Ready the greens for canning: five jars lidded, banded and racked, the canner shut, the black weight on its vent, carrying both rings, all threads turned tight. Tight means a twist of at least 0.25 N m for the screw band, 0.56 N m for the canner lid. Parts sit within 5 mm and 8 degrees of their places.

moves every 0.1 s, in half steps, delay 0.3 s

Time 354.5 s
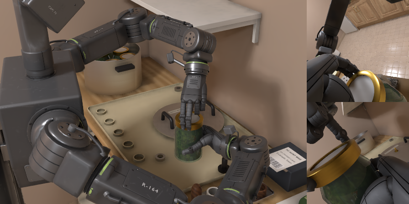C529 R516661483404526508508500600081t513483600i518595600m504596602r489596599l477594581e518650393 L518644482500600500522500598068t511501604i520421605m505420606r491464547l482465542e480605562

R503498494500544500500 L498494500500440500500e471472523
R499500492500560500500 L496494498500420500500
R497500492500568500500 L496494498500408498500
R495500493500572500500 L496494498500402498500e462434512
R495498493500572500500 L496494498498400500500
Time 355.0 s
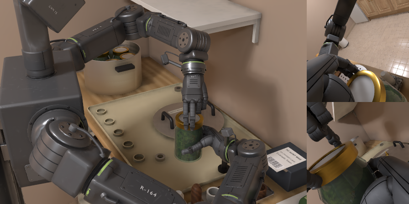C529 R517662483408526528529500596081t513483600i518595600m504596602r489596599l477594581e515649384 L518644483499600501493499600068t512501605i520421605m505421606r491464547l482465542e476602566

R495498495500574500500e469464424 L496492500498400500500
R495498495500572500500 L498492500498404500500
R492494497502564500500 L498492500498412498500
R490492497504556500500e532382488 L498494498498420498500
R493490495506554501500 L500494500498422498500
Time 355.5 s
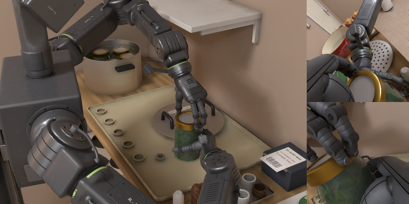C529 R518662484433527569572501570081t513483600i518595600m504596602r489596599l477594581e507645367 L518644482499600501431499573068t512501605i520421605m505421606r491464547l482465542e469588566

R496496496502562500500 L500494500498418500500e520458450
R499502494498566500500 L498494500500414500500
R497506494496562500500 L498494500500418500500
R495508495496548500500 L496494500500434498500
R493506505496530500500 L498494500500458498500
